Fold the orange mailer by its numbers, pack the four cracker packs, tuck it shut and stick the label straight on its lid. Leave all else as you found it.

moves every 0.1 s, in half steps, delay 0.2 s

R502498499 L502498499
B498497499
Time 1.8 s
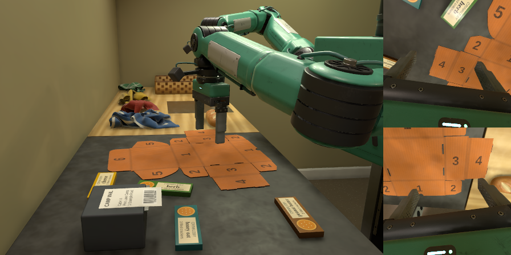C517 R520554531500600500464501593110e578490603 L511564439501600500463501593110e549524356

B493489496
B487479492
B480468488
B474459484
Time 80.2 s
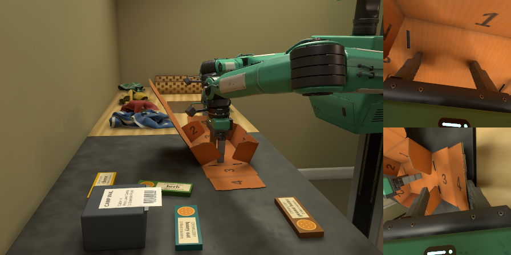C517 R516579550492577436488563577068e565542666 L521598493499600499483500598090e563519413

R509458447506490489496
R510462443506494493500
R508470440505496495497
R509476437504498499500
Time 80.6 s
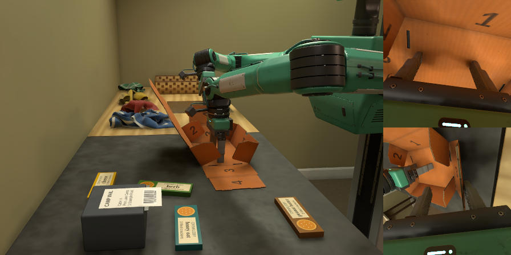C517 R518570541507580440487560579059e553540657 L521598493499600499483500598090e563519413

R509480438504500501500
R506488460
R502496492
R493506542496500499500
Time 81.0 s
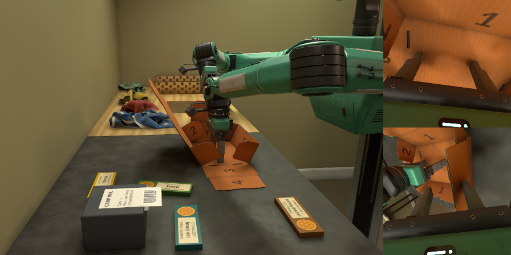C517 R519564528509582443487558581056e543538646 L521598493499600499483500598090e563519413

R488512579492500498496e554508564
R483516601490500498500e571504580
R483520601492500498486
R484526597494500499500
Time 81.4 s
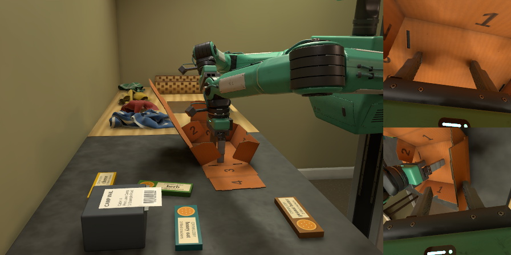C517 R518565535509580441487559579056e548539651 L521598493499600500483500598090e563519414

R485536593498500500474
R487554583504500501500
R490568569508500502479
R491564551508500502500
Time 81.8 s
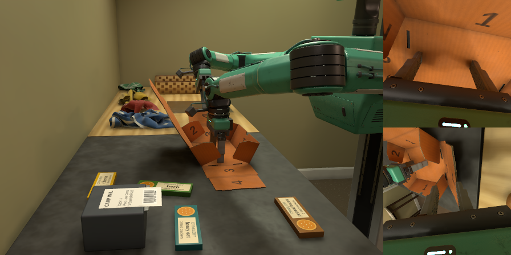C517 R515570555510577437487563576021e563540665 L521598493499600500483500598090e563519413

R494550538508500502500
R498528520
hold
hold
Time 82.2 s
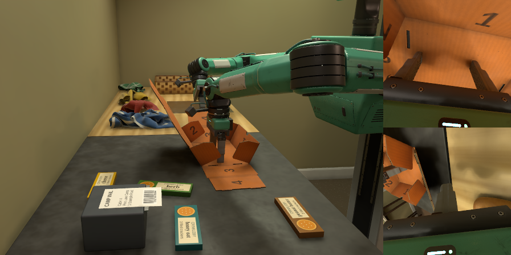C517 R513583567509580441486560579000e569541669 L521598493499600499483500598090e563519413

hold
hold
R502494482498500498500
R505488466496500497500
R507488458495500497500
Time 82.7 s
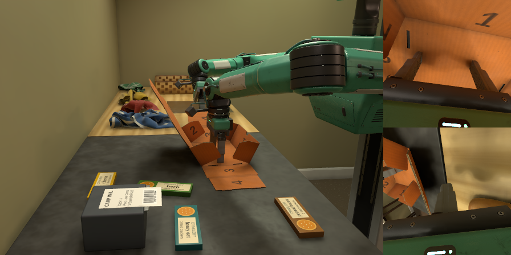C517 R513584568509581442486559580000e570541670 L521598493499600499483500598090e563519413

R506492462494500499500
R505496466494500499500e488502491
R505496466492500498520e486502489
R503482458484500497500e486506489
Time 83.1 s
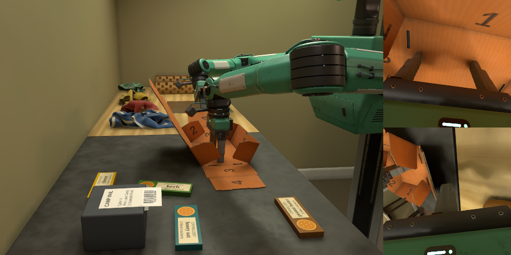C517 R514582561510578439487562577000e566543667 L521598493499600499483500598090e563519413

R499468449476500497540
R496468442470500496534
R497482436468500495534
R496492432470500496500
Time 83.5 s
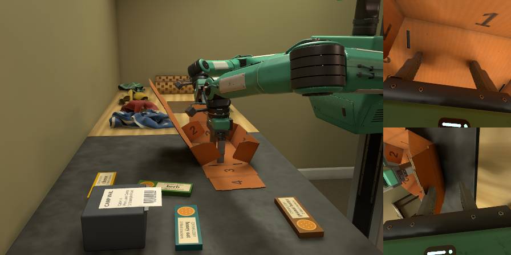C517 R515577551512570429489572569051e564544665 L521598493499600499483500598090e563519413

R498498430474500497508
R498500430480502498500
R502500433486502499500
R503502437493500503500e470512467
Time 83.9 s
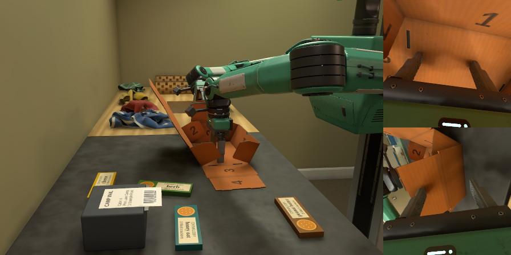C517 R514576538514554417491584553082e560550660 L521598493499600499483500598090e563519413

R503504446500500508500
R501504457511502515500
R500506469521502519497 L502526498
R500502482518502514500 L504506499
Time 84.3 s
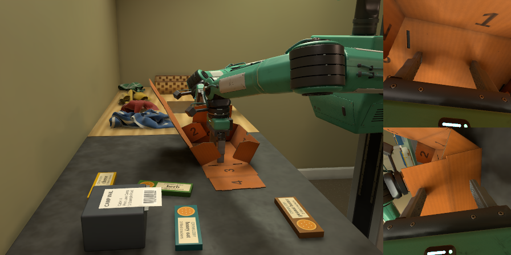C517 R515576526512551415488586550082e554553654 L521598493499600499483500598090e563519413

L504484499500502500500e502486500
L505462495500512500500
L508446493500522500500
L508454489500530500500
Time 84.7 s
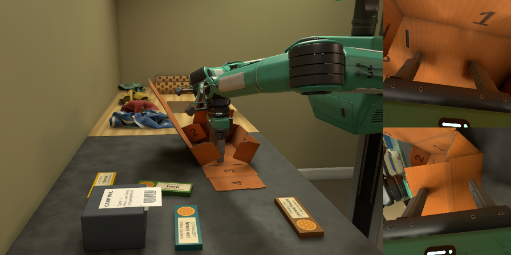C517 R514577523507560420483580558079e550550651 L521597492500600499484501599090e563518413

R502502498 L508468489500536500500
L507476487500538500500
L507476487500538500500
R502502498502500500500 L506474489500538500500e508488491
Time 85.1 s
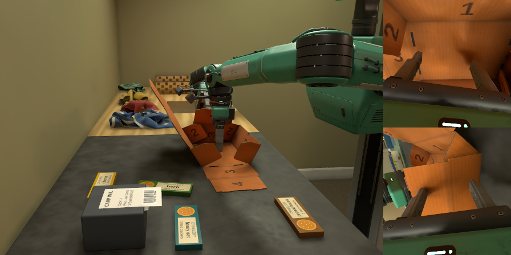C517 R515577523507559420483580558079e550550651 L522588491500600500507500600090e565514411

L506476489500538500500e508484493
L507476487500538500500e508490491
L507476487500538500500
L507476487500538502500
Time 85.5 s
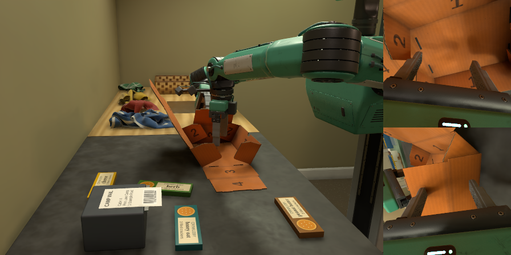C517 R515577523507560420483580558079e550550651 L523583488500600500534500594090e567511409

L506476489498538502500
L507476487498538500500
L507478485500538500500
L506484481500538500500
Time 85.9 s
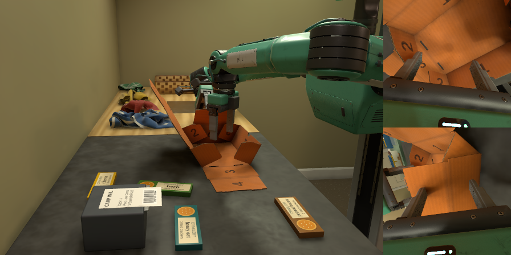C517 R515577523507560420483580558079e550550651 L524578486499600499559501581090e569510406

L506490479500538500506e511500486
L505496475500538500500e511502486
L504500472500538500506e512506484
L504502472500538500500e512510482
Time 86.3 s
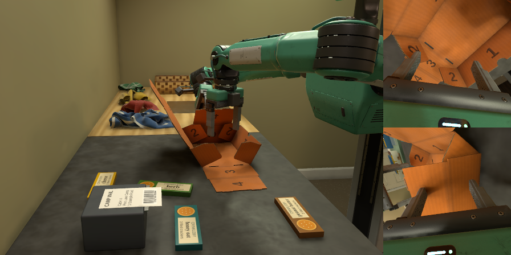C517 R515577523507560420483580558079e550550651 L525575482499600500579501562096e572510403

L504502472500538500504e512510484
L506500473500538500500e514508482
L506500473498538500503
L503500476498532500500
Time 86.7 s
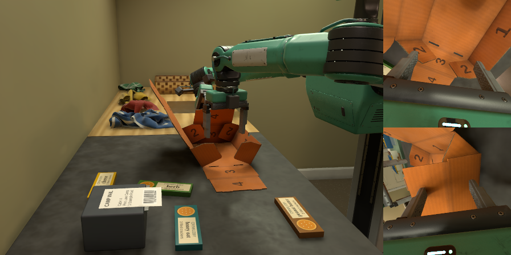C517 R515577523507560420483580558079e550550651 L525576476499600500593501537105e575511399

L502500482500522500500
L502500490500512500500
hold
hold
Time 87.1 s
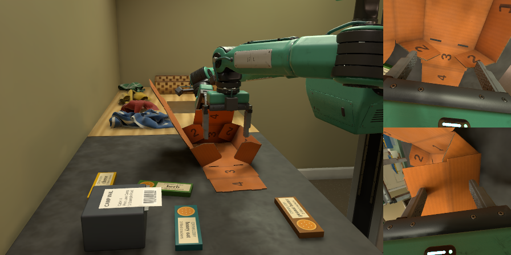C517 R515577523507560420483580558079e550550651 L526576472500600500598500518108e578512396

hold
L503508495
L506518489502500502500
L506520491
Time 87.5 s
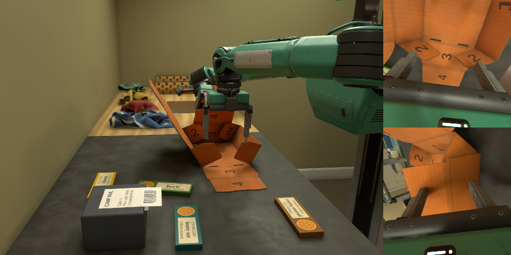C517 R515577523507560420483580558079e550550651 L526576472500600499599500517108e578512396

L503514496
L504508501
L506510501500498502479
L507514504
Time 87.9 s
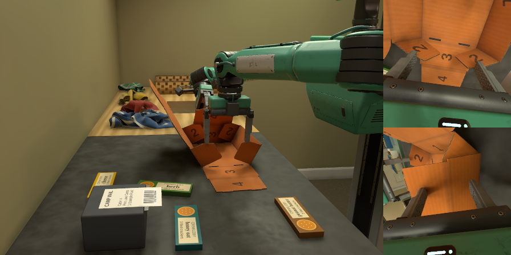C517 R515577523507560420483580558079e550550651 L526579471499600500599501517108e579514394

L507516504500500502464
L507518504500500502500
L505518503501500504481
L507522504
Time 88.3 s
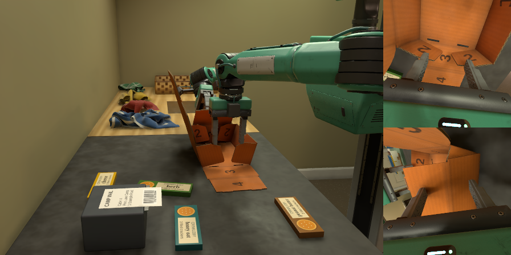C517 R515577523507560420483580558079e550550651 L527580471499600500599501517066e578514394

L507522504500498502496
L507524504
R501500496502500500497 L506524501
R502502488513502505500 L506524501502500500500
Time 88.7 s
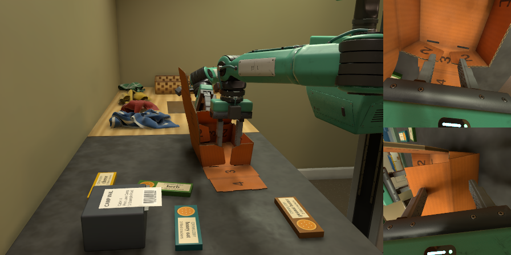C517 R515577523507560420483579558079e550550651 L527581472497600499599503517042e578515394

R504506482526504512500
R503506478534504515500
R503508478536504516500e458460456
R502508480536506516500
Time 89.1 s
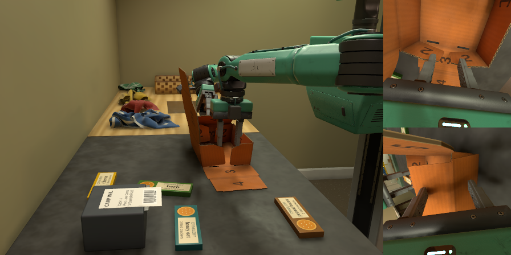C517 R515578521502569428480571567075e547548648 L527582472496600499599504517041e578515394

R501508484533508517494
R500508490533508517500
R501508494533508517500
R499508494534508515500
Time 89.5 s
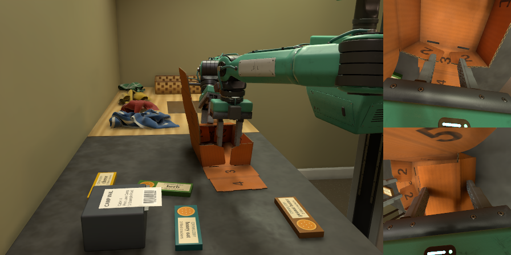C517 R515580518490584446476550583070e539540639 L527582472496600500599504517041e578515394

R499510494534508515494
R498514498533510517500
R500516498530510521491e475474446
R498522502528510522500e479482446
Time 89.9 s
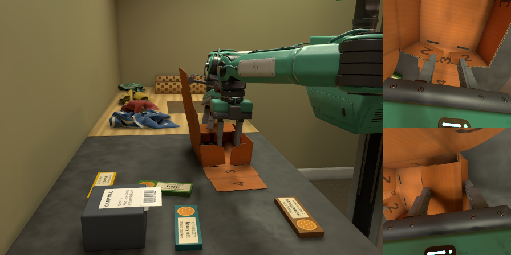C517 R514582518478592469477526594064e533534629 L527582472496600499599504517041e578515394

R498528502524510523479e482490449
R496536511517510524500
R498538512508506522500 L504520501
R500532512504502511500 L504500499e502492498
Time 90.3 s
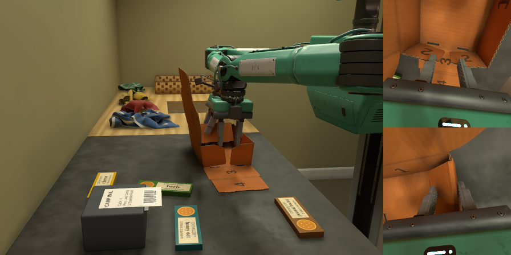C517 R513586520460591489482503598038e529529618 L528582472496600499599504517040e578515394

R500520510 L508480493500500500507
L508474479500500502500
R501512506502500500495 L510474463499500504500
R500518508501500506500 L509494455499500504495
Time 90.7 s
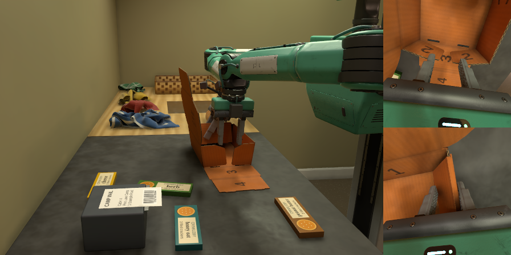C517 R513589520453588491483501599037e528531617 L528579471497600499599503517047e579513394

R500526510500502510500 L509514459499500504483
R500528510 L506536473
R500522508504500501490 L503546486
R500516508504500499490 L501534496
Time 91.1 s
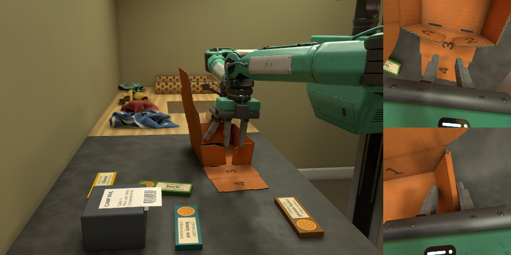C517 R513591521448585491484501599034e528532618 L530580462494600499598506517030e586514388

R501512506502500498470
R500510508 L502500500
hold
R502504502
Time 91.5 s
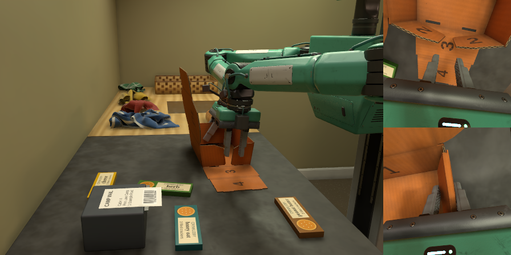C517 R513592523448585491483501599023e529533619 L530585461494600499598506517030e586517386

R502502500
R500500500
hold
hold
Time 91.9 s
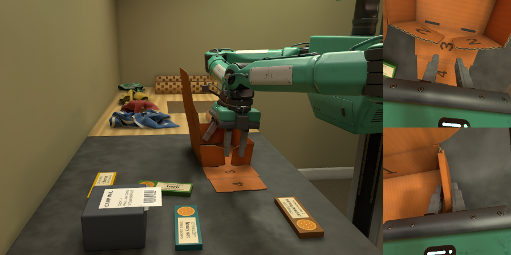C517 R513592523448585491484501599015e529533620 L530585461494600499598506517030e587517386

hold
hold
hold
R504500501
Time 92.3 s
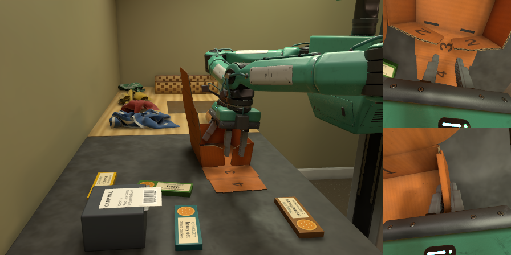C517 R512592523448585491484500599009e529533619 L530585461494600499598506517030e587517386

L500500502
R504500503
hold
hold
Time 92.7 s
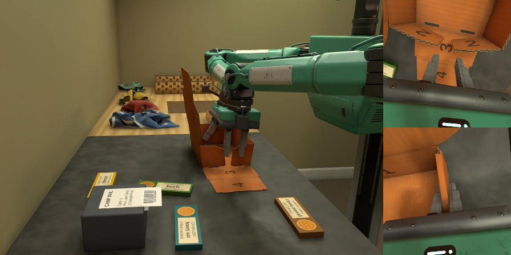C517 R513592523448585492484500599008e529533619 L530585461494600499598506517030e586517386

hold
R502508500500500500508
R502518500
R502526500
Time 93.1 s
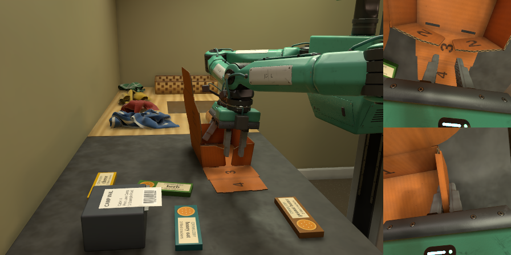C517 R513592523448585492484499599008e529533619 L530585461494600499598506517030e586517386

R504530501500500498508
R502536500
R502538500e499518494
R500540502e499516494
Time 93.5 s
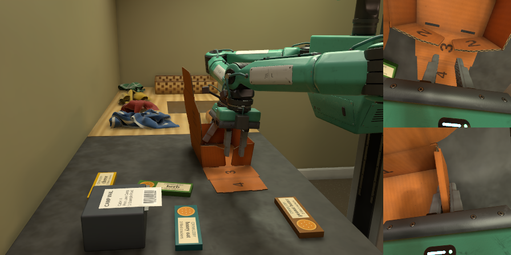C517 R513594523449586492484500599010e529534619 L530585461494600499598506517030e586517387

R500540502
R498540500
hold
hold
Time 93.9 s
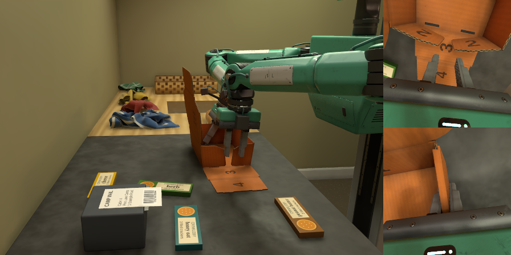C517 R514595523452587493484500599009e529533619 L530585461494600499598506517030e586518387

R496534501
R496520501
R496504499
R496502499
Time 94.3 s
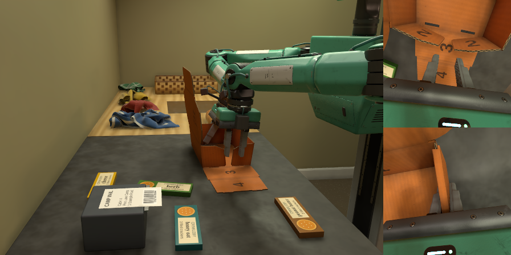C517 R514595523452587492484500599009e529534619 L530586461494600499598506517030e586518387

hold
R498506502
hold
hold
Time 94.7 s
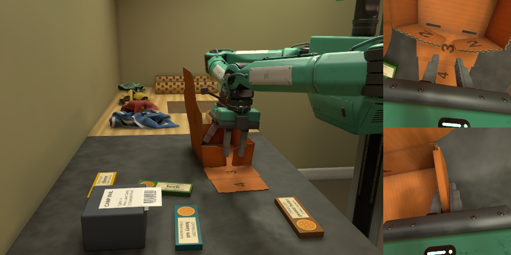C517 R513594523451587492483500599009e529534619 L530585461494600499598506517030e586518387

R500518502
R500528502
R500538502
R500544502 L500500502
R498546502
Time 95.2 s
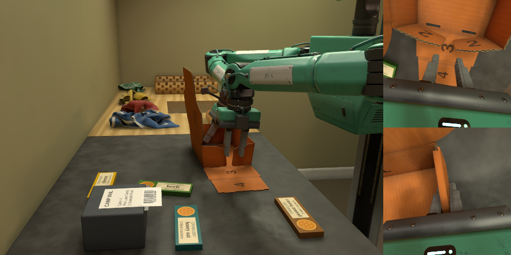C517 R513594523451587492483500599009e529534619 L530585461494600499598506517030e586517387

R498546502
hold
hold
hold
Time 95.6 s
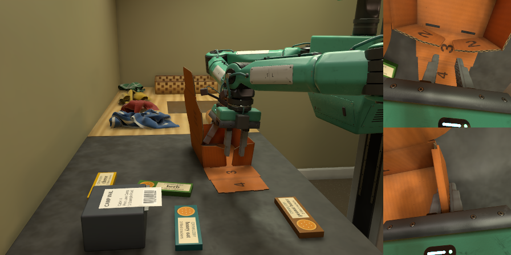C517 R514595523453588492484500599009e529534619 L531585461494600499598506517030e586518387

R495540503
R495522503
R495502503e500498500
R496498501
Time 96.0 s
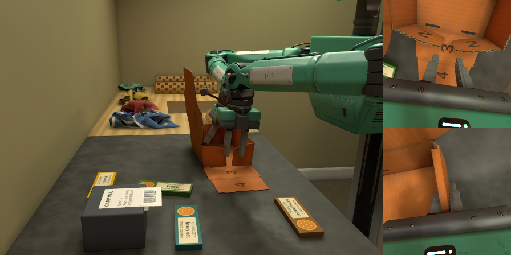C517 R514595523453588492484500599009e529535619 L530585461494600499598506517030e586518387

hold
hold
hold
R499496504499502506519
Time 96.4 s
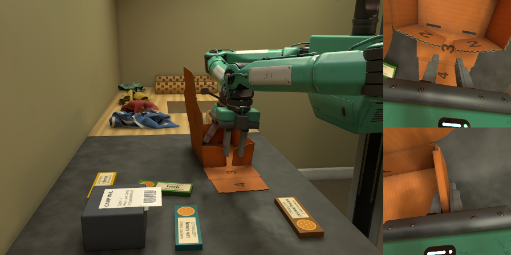C517 R513594523450586492483500599009e529533619 L530585461494600499598506517030e586517387

R499488506
R499488506
hold
hold
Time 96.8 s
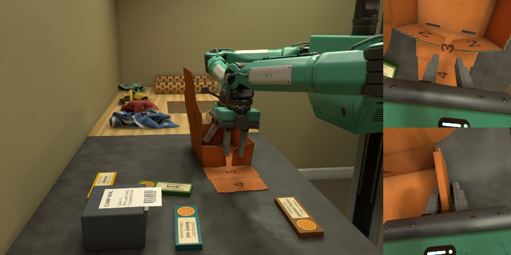C517 R513593524450586492484500599028e529533619 L530585461494600499598506517030e586517387

R500498500500500502485
hold
R502498498500500500482 L502500500
R503498496
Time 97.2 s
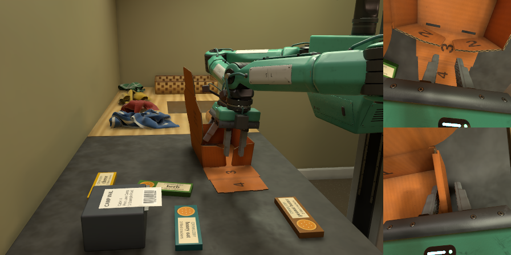C517 R513593524448585492484500599018e529533620 L530585461494600499598506517030e586517387

hold
R502496498
R502494500
R502494500
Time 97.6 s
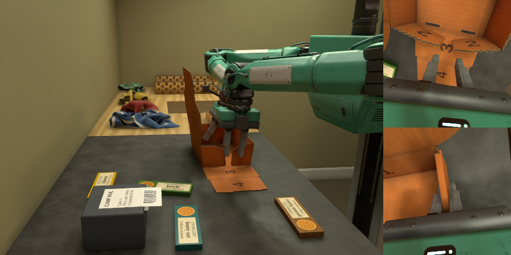C517 R513593523448585492484500599009e529533619 L530585461494600499598506517030e586517387

hold
hold
R502510500500500500508
R502522500
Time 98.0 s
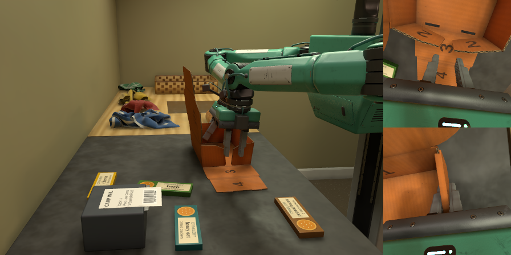C517 R513592523448585492484500599008e529532619 L530585461494600499598506517030e586517387

R502528500
R502534502500500498508
R502540502
R500546502e500522500
